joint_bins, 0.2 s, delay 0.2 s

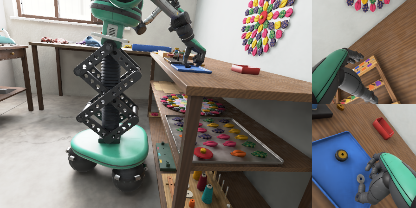R joints 106 98 -127 133 48 -37 33, 387 -296 816, 1 -1 -100, 95 32 1, 21, tips 17 22 106, 17 72 108, 6 44 74, -10 40 66, -21 40 60. L joints 29 58 13 117 61 -99 16, 468 392 1051, 0 0 -100, -100 0 0, 96, tips 15 12 123, 21 -106 124, 4 -106 125, -13 -107 122, -28 -104 102. Torso joints 233. Base. Camera 119 -1169 916, 12 94 -31, 99 -10 9

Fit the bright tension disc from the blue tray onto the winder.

126 126 126 126 123 131 132 55 128 128 128 128 128 128 128 128 128 128 128 128 128 128 128 128 128 128 128 128 128 128 255 128 128 128 128 128 128 128 128 128 128 128 128 128 128 128 128 128 128 128
